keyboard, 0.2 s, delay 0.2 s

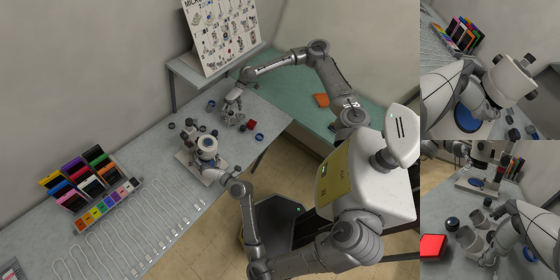R 195 924 807, 13 96 -23, -83 -2 -56, 104, tips 9 -10 133, 25 112 135, 7 113 136, -11 43 71. L 39 865 494, -16 23 96, 99 0 16, 76, tips 11 -4 134, 26 -96 136, 7 -96 136, -11 -45 61. Base. Camera 995, 6 83 55, 100 -7 0

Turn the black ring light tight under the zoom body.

R> x1 L> q7 x15 thumb 1 0 1
